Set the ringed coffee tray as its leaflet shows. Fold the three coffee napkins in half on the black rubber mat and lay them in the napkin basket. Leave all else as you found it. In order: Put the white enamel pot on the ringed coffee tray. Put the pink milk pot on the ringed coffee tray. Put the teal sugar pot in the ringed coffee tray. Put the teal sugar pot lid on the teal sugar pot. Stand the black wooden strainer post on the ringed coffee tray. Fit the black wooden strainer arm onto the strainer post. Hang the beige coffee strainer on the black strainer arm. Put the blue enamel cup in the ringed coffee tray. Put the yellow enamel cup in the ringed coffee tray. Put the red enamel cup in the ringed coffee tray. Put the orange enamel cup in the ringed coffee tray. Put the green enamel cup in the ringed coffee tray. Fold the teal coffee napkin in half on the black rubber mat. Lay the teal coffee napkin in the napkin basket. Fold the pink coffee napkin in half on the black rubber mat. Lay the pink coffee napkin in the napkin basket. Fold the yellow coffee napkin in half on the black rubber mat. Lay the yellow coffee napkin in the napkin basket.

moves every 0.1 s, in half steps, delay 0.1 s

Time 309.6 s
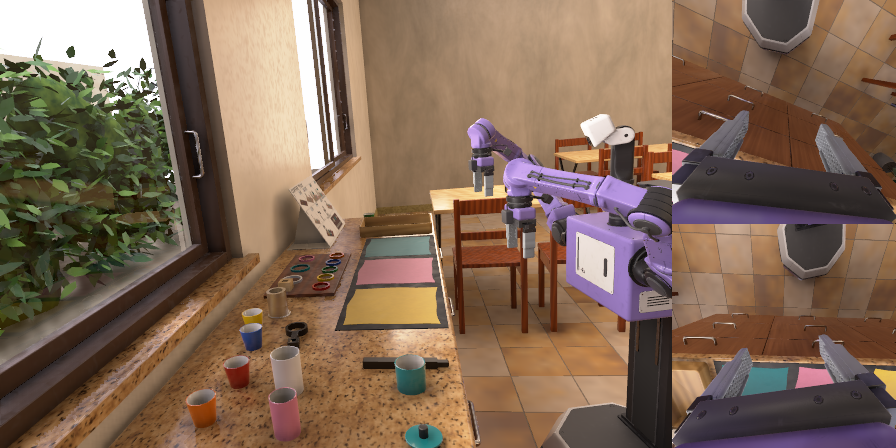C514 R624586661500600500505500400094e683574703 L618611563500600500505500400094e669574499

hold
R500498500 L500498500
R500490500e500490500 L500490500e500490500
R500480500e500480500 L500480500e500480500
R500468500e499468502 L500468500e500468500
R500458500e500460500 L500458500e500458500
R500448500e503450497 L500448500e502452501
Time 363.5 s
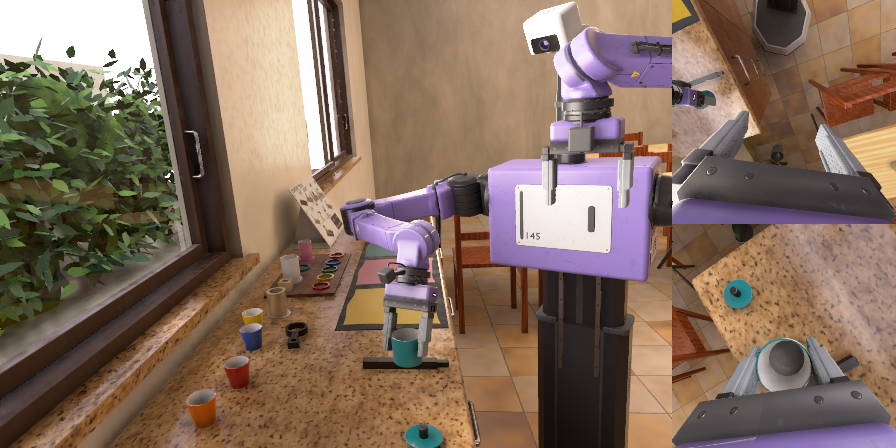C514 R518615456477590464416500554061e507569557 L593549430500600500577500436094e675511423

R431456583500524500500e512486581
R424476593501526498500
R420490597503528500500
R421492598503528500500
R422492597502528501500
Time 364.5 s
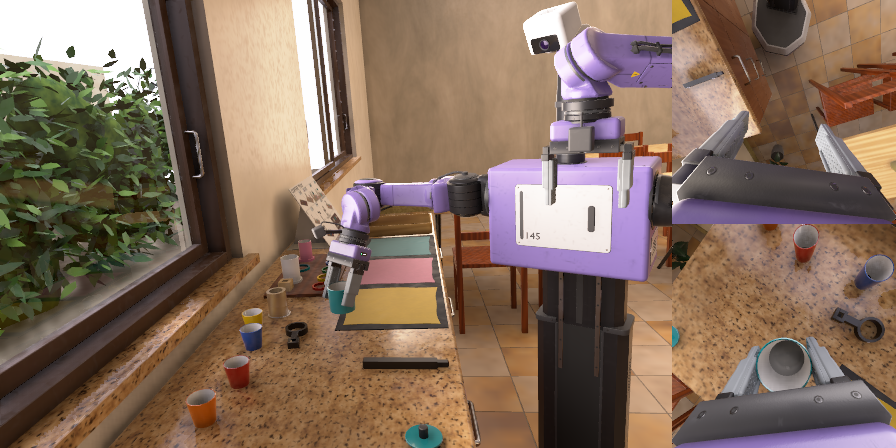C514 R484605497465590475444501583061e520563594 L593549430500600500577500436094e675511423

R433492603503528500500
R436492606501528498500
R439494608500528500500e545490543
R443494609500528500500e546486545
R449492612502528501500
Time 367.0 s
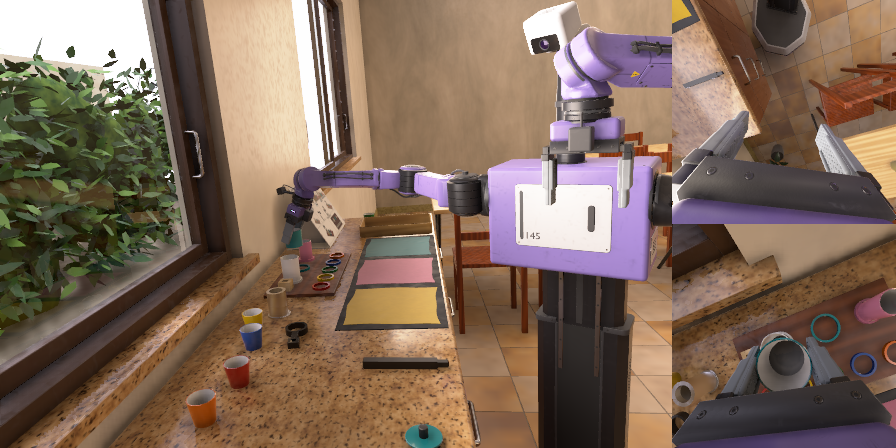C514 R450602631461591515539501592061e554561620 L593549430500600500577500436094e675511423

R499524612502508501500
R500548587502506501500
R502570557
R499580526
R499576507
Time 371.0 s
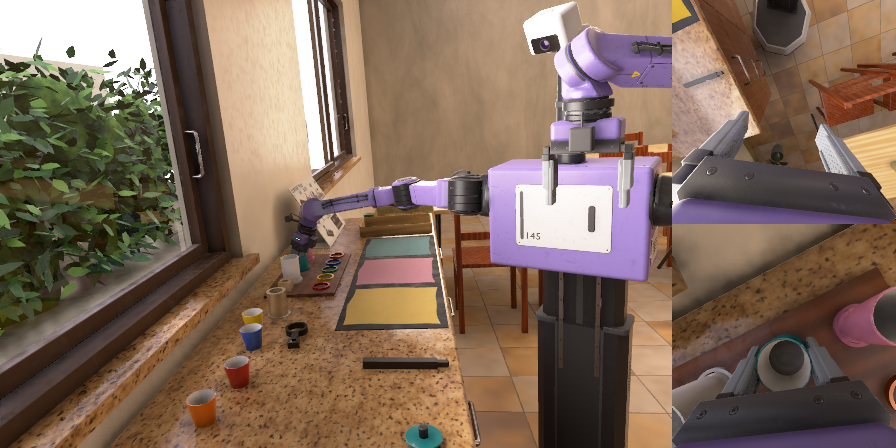C514 R449631652462591517543501590061e550570618 L593549430500600500577500436094e675511423

hold
hold
hold
hold
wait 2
R500490500
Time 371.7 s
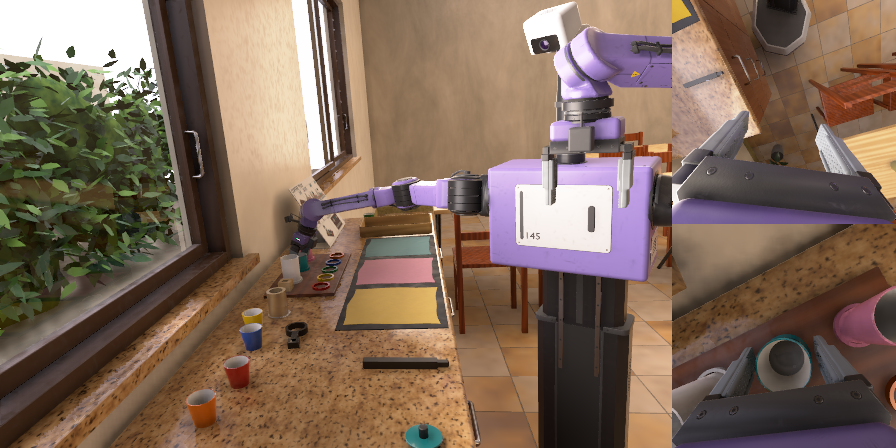C514 R449631652462591517543501590080e550570618 L593549430500600500577500436094e675511423

R500476500
R500452500
R503428500
R501406498
R501392496
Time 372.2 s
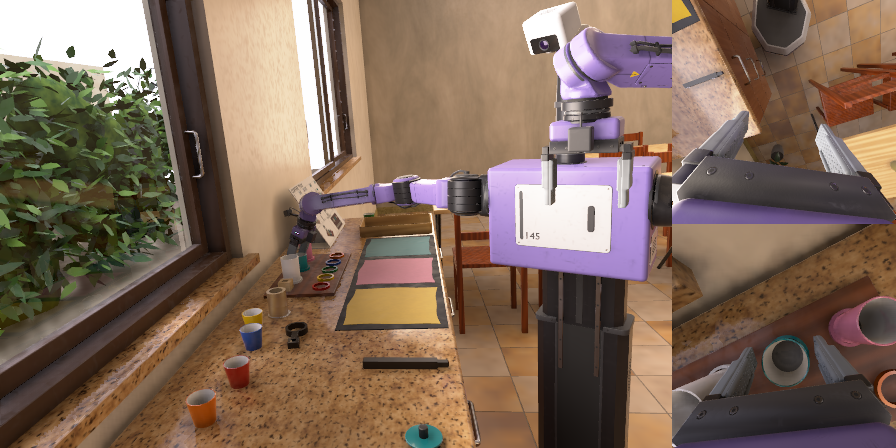C514 R449622652462591517543501590080e551566619 L593549430500600500577500436094e675511423

R497392476500498497500e500472497
R495404451500494497500e498476499
R492434420500490497500e500482500
R493462397500486497500
R494486384498484496500
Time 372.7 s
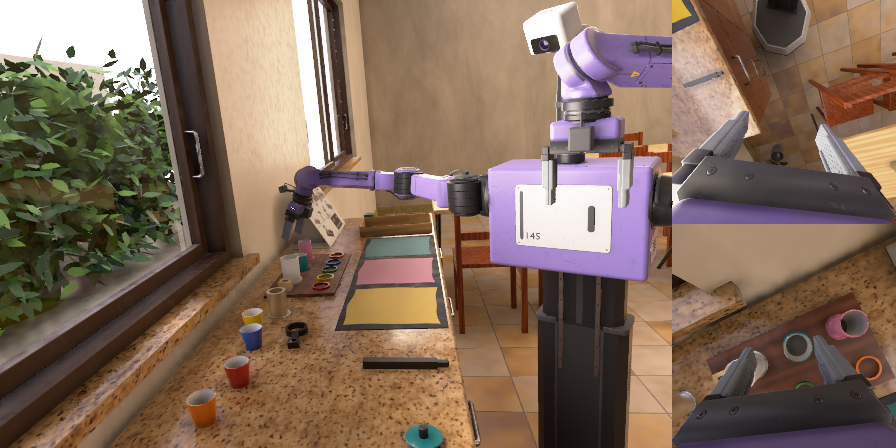C514 R449601642462591516539500592080e551561619 L593549430500600500577500436094e675511423

R493494379498484496500
R492500377498484496500
R493500376498484496500
R495500377498484496500
R499500378500484494500
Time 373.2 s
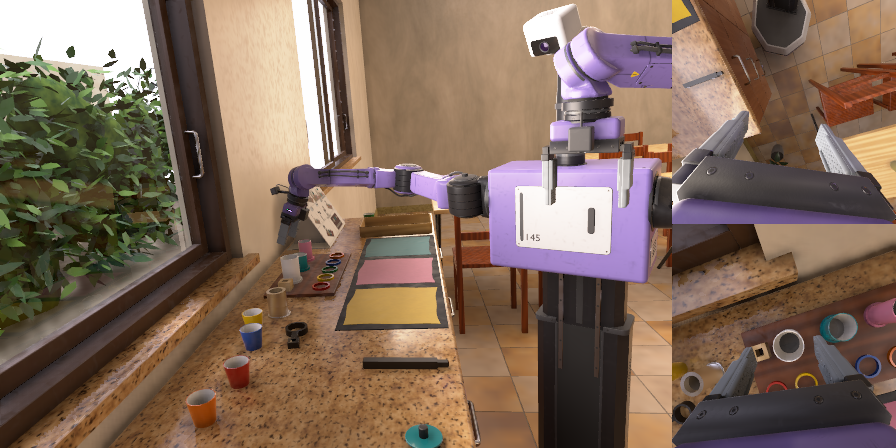C514 R447600615463592511528500596080e550559618 L593549430500600500577500436094e675511424

R499500378498484496500
R502500378498482496500
R503502379498482496500
R506502379498480496500
R509504379498480496500
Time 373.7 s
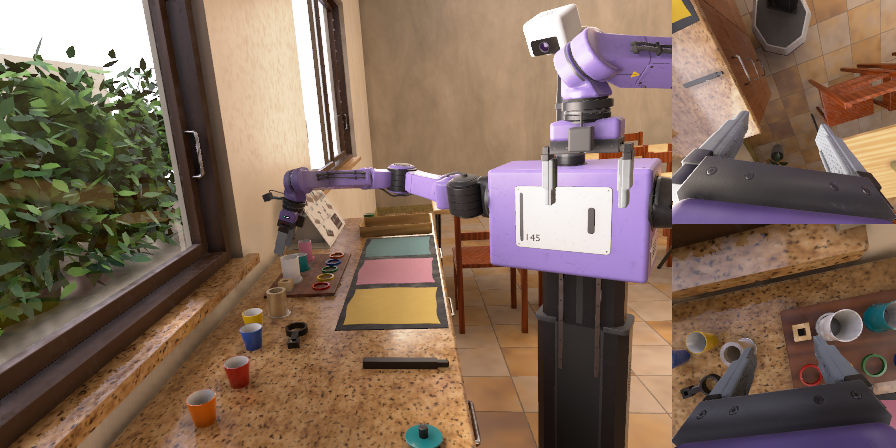C514 R447600587465594506515500599080e543558614 L593549430500600500577500436094e675511424

R512504379500480497494
R513504380500480497500
R515504381500480497500
R518506381500478497494
R519506382501478496500
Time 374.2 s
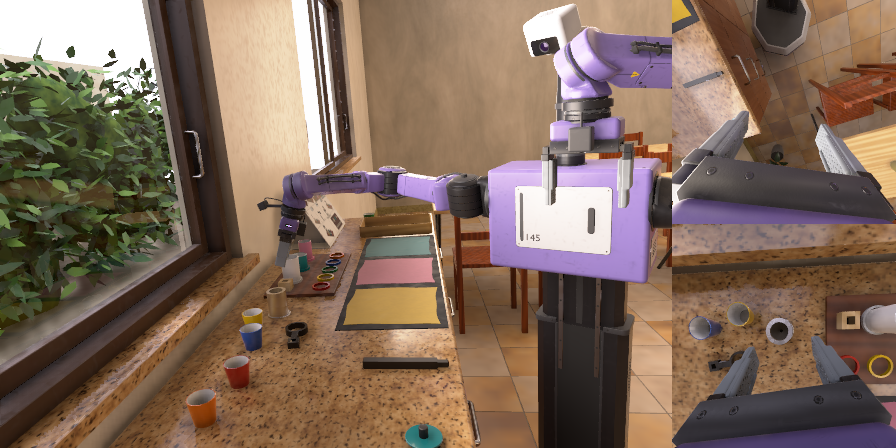C514 R450601559467594500499499600068e534559608 L593549430500600500577500436094e675511424

R520506381500478497494
R522506382500478497500
R523508380500478497494
R525508382500478497500
R525508382500476497494
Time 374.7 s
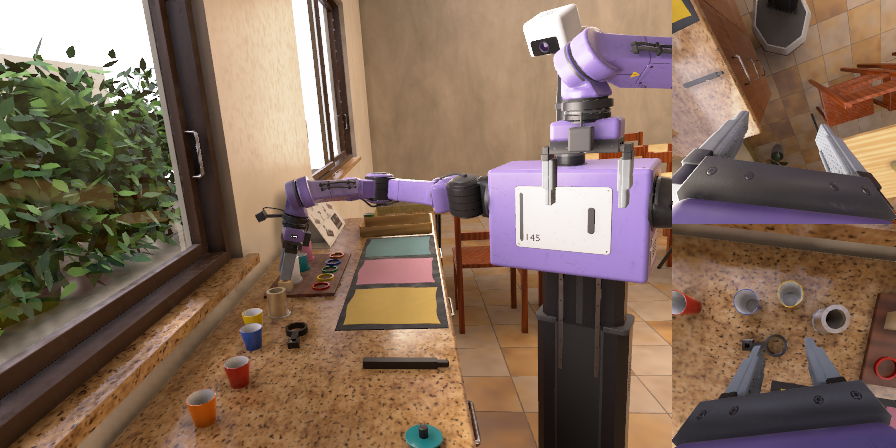C514 R455602532470595495481499598056e523562598 L593549430500600500577500436094e675511424

R526508383500476497500
R526508383500476497495
R528508382500476497500
R529508383500476497500
R533508384500478497500
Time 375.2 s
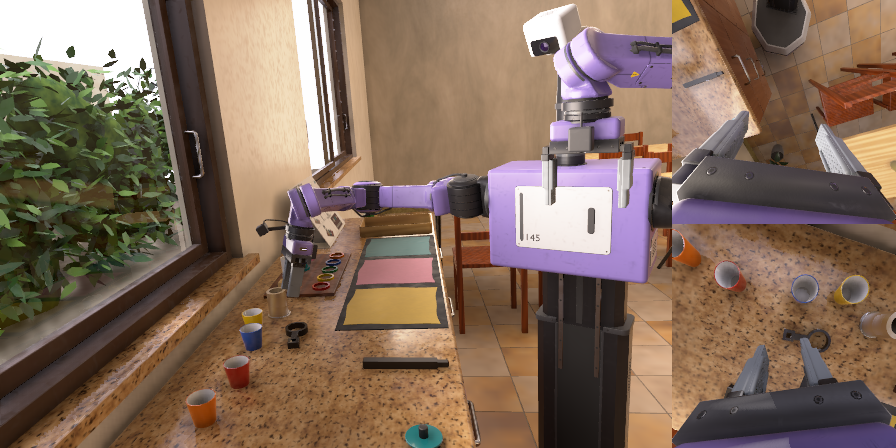C514 R461604505474596490463499593045e513565582 L593549430500600500577500436094e675511424

R537508387500476497500
R541510388500476500500
R545510389500476500500
R551510391498476499500
R554512394498476499500
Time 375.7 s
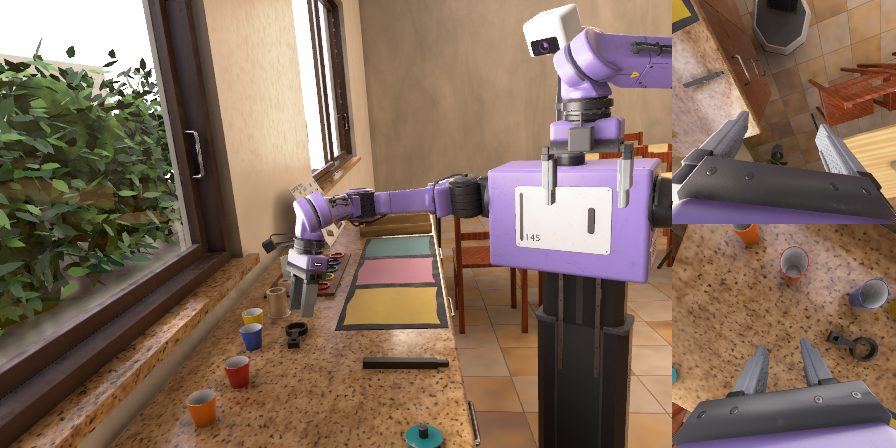C514 R470607479478596486446499584045e507567564 L593549430500600500577500436094e675511424

R558512395498476499500e494514421
R563512399500476500500e498518419
R569514401500476500500
R572514404500476500500
R575514406498476499500
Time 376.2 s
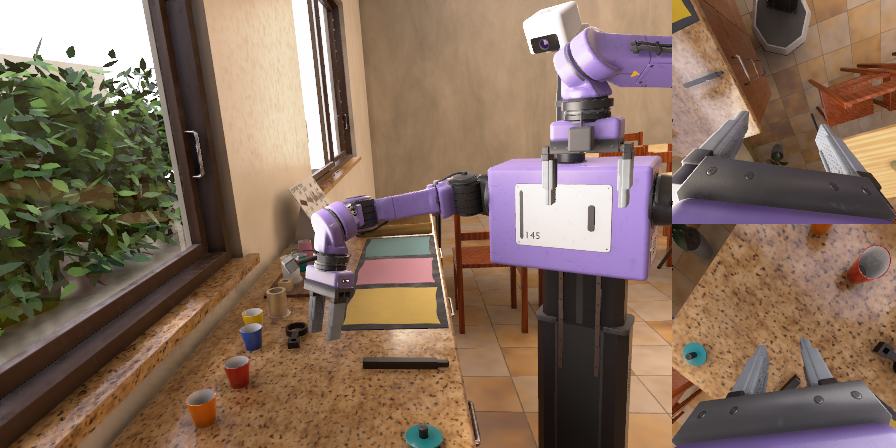C514 R484610455482597483431500573045e507569545 L593549430500600500577500436094e675511423

R578514409498476499500e513510427
R581516411497476500500e517514422
R581514411499476502500e521514426
R581514414499478502500e525510424
R583514413500478500500e532510419
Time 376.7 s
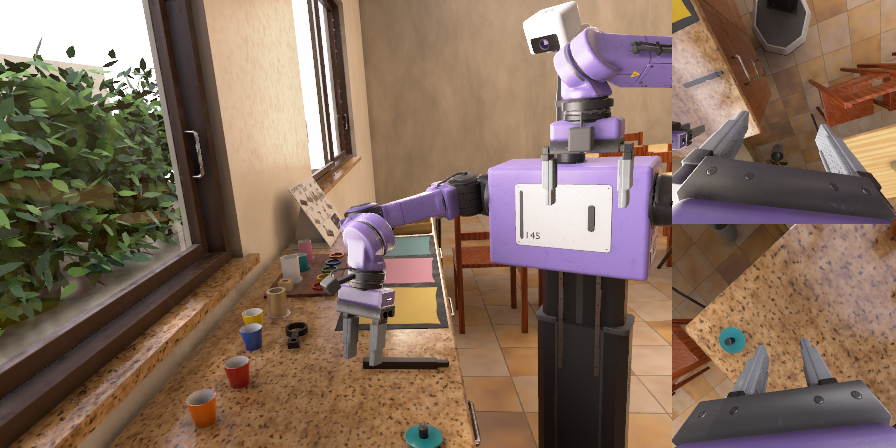C514 R502613435485597479419500558045e511572527 L593549430500600500577500436094e675511423

R580518416498478499500
R572532425498478499500
R559546437497482500500
R538560459e526530467
R520564480499494502500e517534483
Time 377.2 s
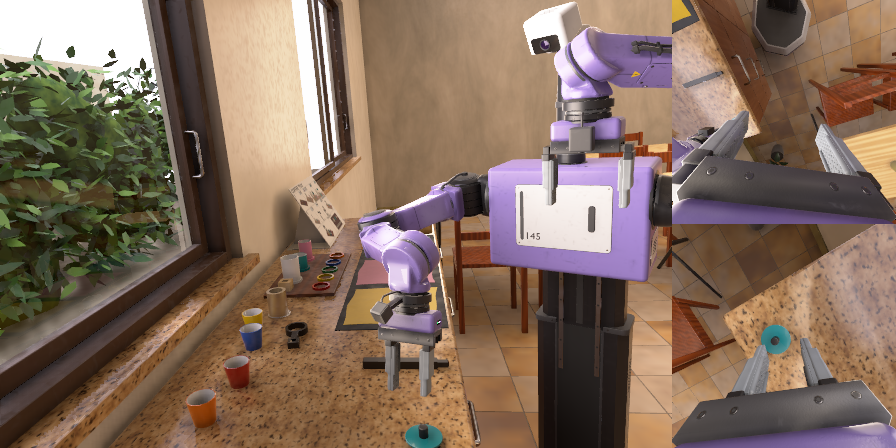C514 R518620417489597477410500545045e519575513 L593549430500600500577500436094e675511423

R507560495
R500550500
R499536502
R500522500
R500512500
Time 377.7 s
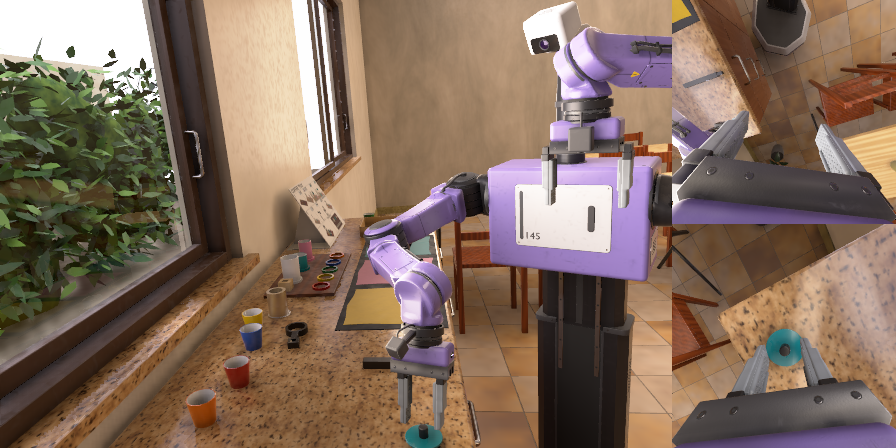C514 R520632416489597477410500543045e520580512 L593549430500600500577500436094e675511423

hold
hold
hold
R500506500
R500512500
R502516501500502500500
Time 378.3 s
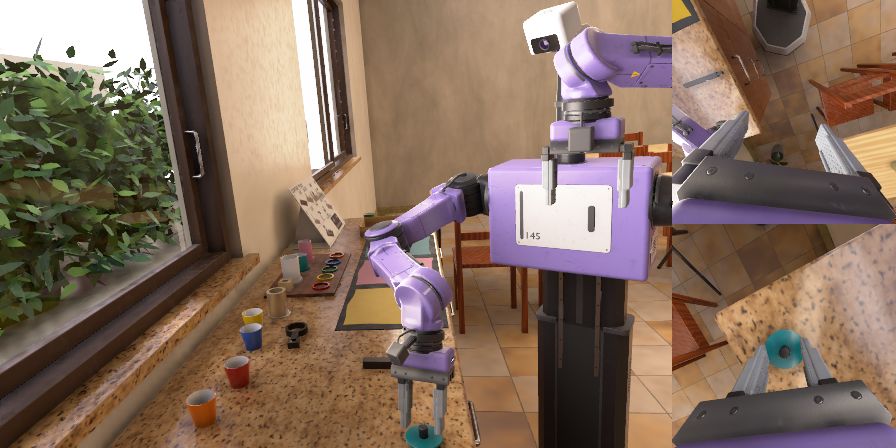C514 R520633416489597477410500543045e520580512 L593549430500600500577500436094e675511423

R500514500
hold
hold
hold
R502500501500500500494
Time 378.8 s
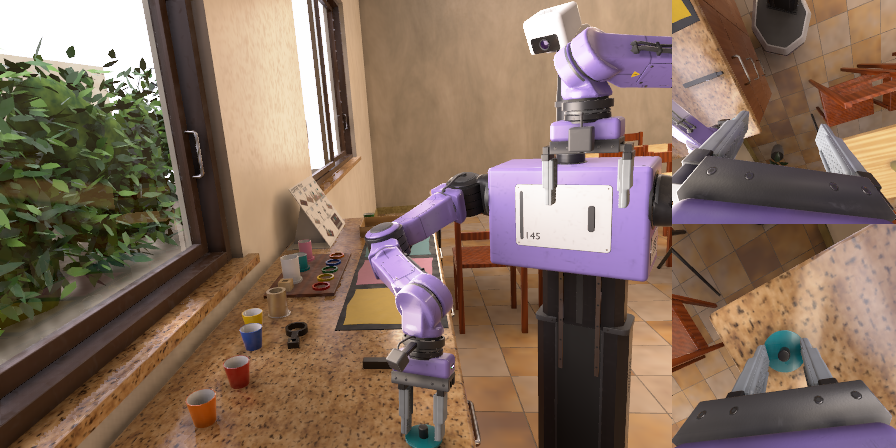C514 R519636416489597477410500544045e520581512 L593549430500600500577500436094e675511423

hold
R499500502500500500494
hold
R500500500500500500494
hold
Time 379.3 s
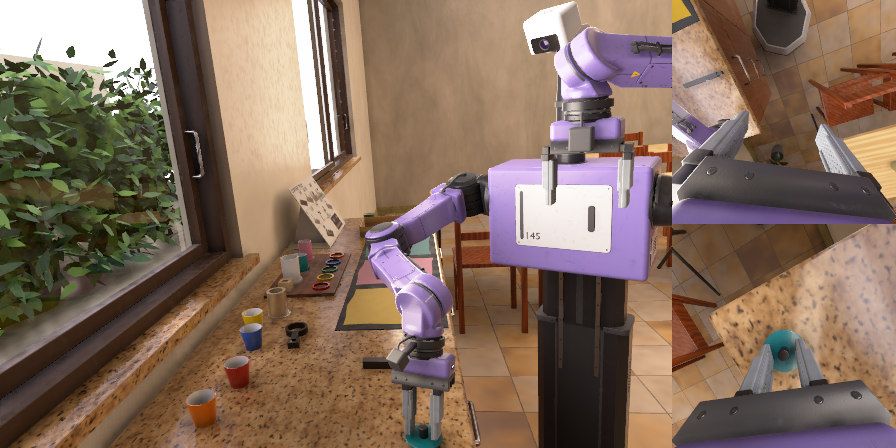C514 R519636416489597477410500544027e520581512 L593549430500600500577500436094e675511423

R500500500500500500494
hold
R500498500500500500494
hold
R500500500500500500494
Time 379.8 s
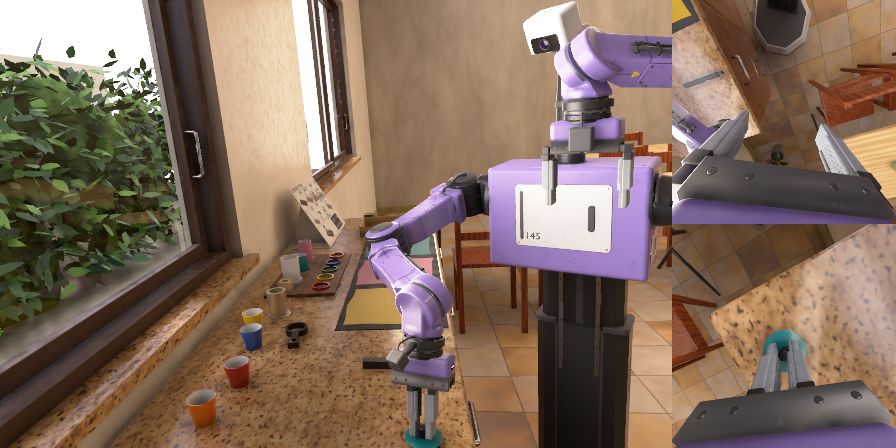C514 R519636416489597477410500544016e520581512 L593549430500600500577500436094e675511423

hold
hold
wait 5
R502488501e500502500
R502474501e499498502
R500448500
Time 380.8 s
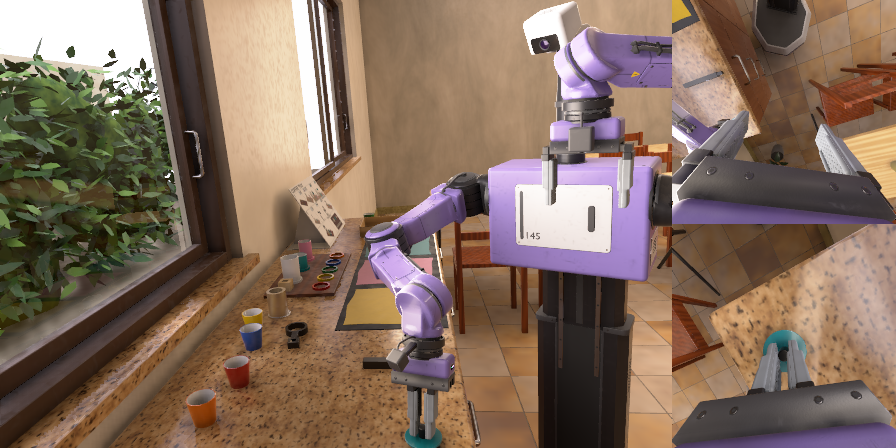C514 R520635416489597477410500544015e520581512 L593549430500600500577500436094e675511423

R499426502
R492404512500502500500
R481400528500506500500e478456523
R463416555500512500500e468470546
R447440578501518498500e463478565
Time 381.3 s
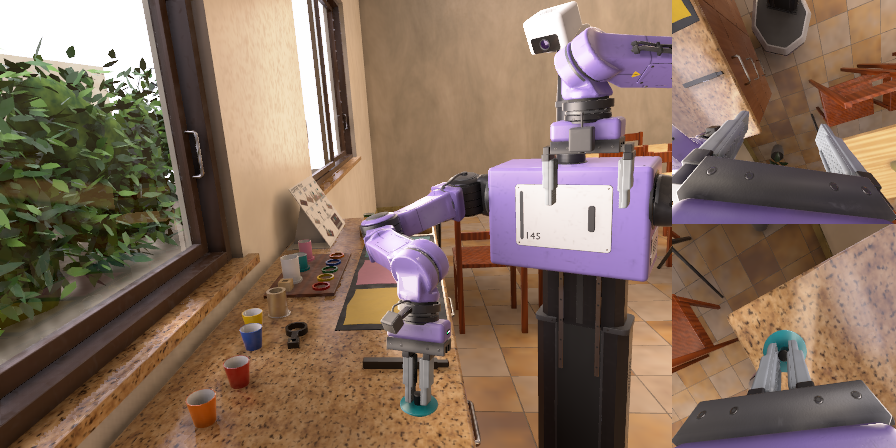C514 R518616419488596476411500546015e516572516 L593549430500600500577500436094e675511423

R435464594501522498500e460482584
R431480599501524498500e464488588
R431490602503524500500e470496593
R430492603503524500500
R430492603503524500500
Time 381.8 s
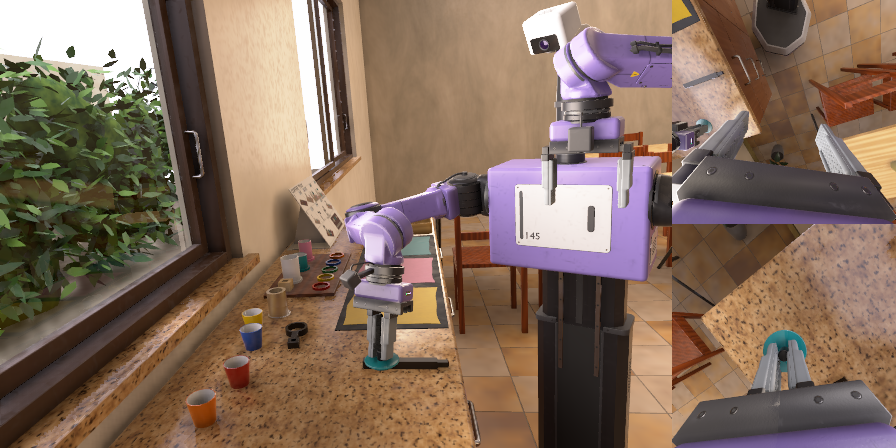C514 R503609440484596479420500560015e508570537 L593549430500600500577500436094e675511423

R430492603501524498500
R430492603500524500500e493492591
R429492605500524500500e499496591
R432492605501524498500e504498588
R432490605501524498500
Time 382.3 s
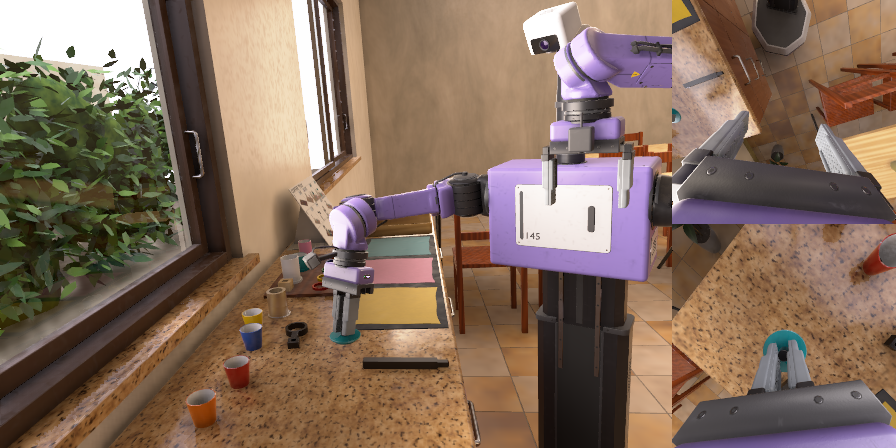C514 R487607463481596482433501574015e507568558 L593549430500600500577500436094e675511423

R434492604503524500500
R436492606502524501500
R439492608502524501500
R442492611500524500500
R446492612500524500500
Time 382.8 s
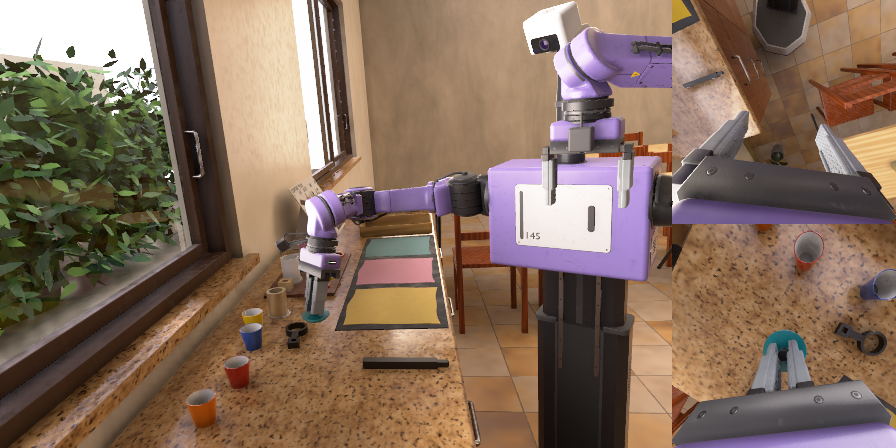C514 R472606488478596486448500585015e511565576 L593549430500600500577500436094e675511423

R449492612500526500500
R453492613501526498500
R458492614501526498500
R461494617502526501500
R464494619502526501500
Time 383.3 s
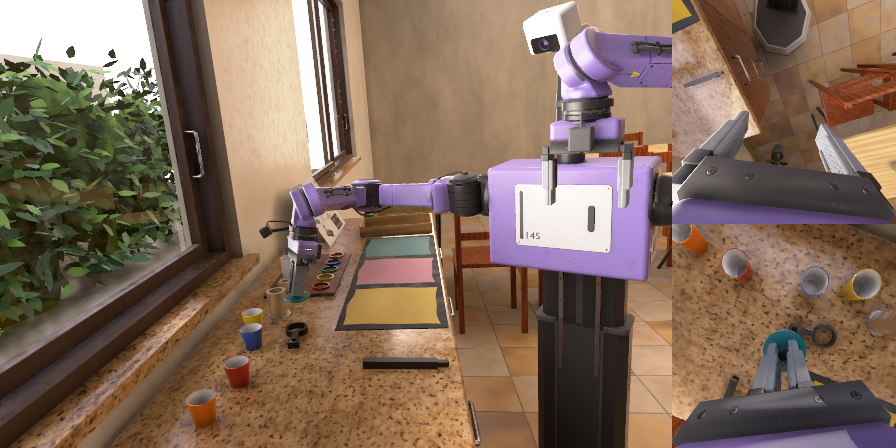C514 R461604513476597491466501594015e518563591 L593549430500600500577500436094e675511423

R468494620500526500500
R471494620500528500500
R477494620500528500500e543486548
R481496621501526498500e546482545
R485496622501526498500e545486543
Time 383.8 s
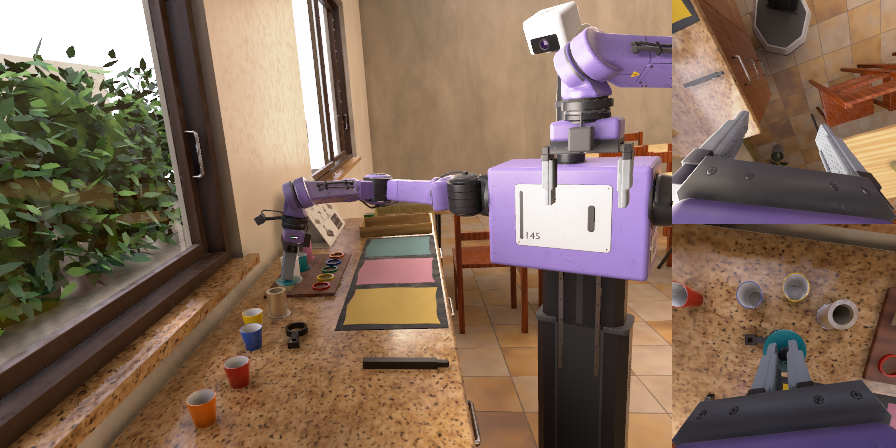C514 R454603541474597496487501599015e528560604 L593549430500600500577500436094e675510423

R487496623503526500500e546490539
R488494621502528501500
R491498624500528500500
R494496624500528500500
R494496624500526500500
